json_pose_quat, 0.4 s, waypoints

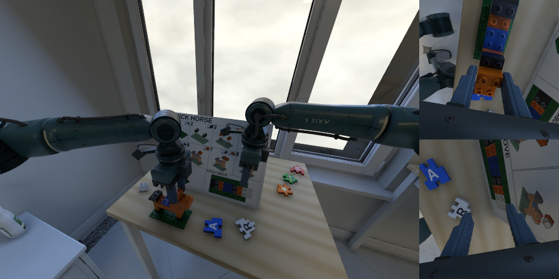R 458 -92 138, 2 5 -100, 96 -29 0, 46. L 398 109 120, -1 -1 -100, 96 -29 0, 34. Base. Camera 120 5 448, 88 4 -48, 4 -100 0
{"right": {"position": [0.458, -0.092, 0.138], "rotation": [0.016, -0.802, -0.596, -0.024], "gripper": 0.046}, "left": {"position": [0.398, 0.109, 0.120], "rotation": [0.002, 0.805, 0.594, -0.005], "gripper": 0.034}, "base": [0.000, 0.000, 0.000]}

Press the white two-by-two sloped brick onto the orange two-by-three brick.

{"right": {"position": [0.420, -0.050, 0.119], "rotation": [0.197, -0.760, -0.563, -0.260]}, "left": {"position": [0.398, 0.108, 0.132], "rotation": [-0.001, 0.802, 0.597, -0.003], "gripper": 0.040}}
